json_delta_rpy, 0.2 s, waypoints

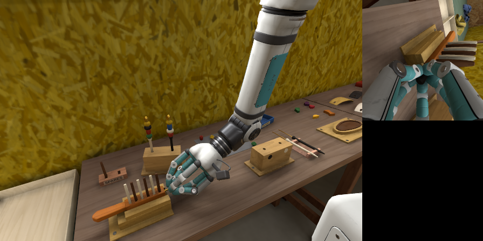R 401 371 46, -30 81 -50, 84 47 27, 7, tips 0 -11 145, 11 -4 146, 6 11 146, -8 9 146, -11 -3 146. Base. Camera 58 344 424, 89 -1 -46, -5 -100 -7

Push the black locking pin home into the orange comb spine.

{"arm": {"position": {"x": -2.9, "y": 7.4, "z": 0.1}, "rotation": {"roll": -0.2, "pitch": -0.1, "yaw": 0.1}, "grip": 0.21, "thumb": {"thumb_x": 0.0, "thumb_y": 28.0, "thumb_z": -22.1}, "index": {"index_x": -38.0, "index_y": 14.0, "index_z": -38.0}, "middle": {"middle_x": -22.1, "middle_y": -34.9, "middle_z": -37.0}, "ring": {"ring_x": 24.9, "ring_y": -32.3, "ring_z": -38.3}, "little": {"little_x": 39.5, "little_y": 12.8, "little_z": -38.9}}, "base": {"forward": -0.1, "left": 0.2, "turn_left": 0.0}}
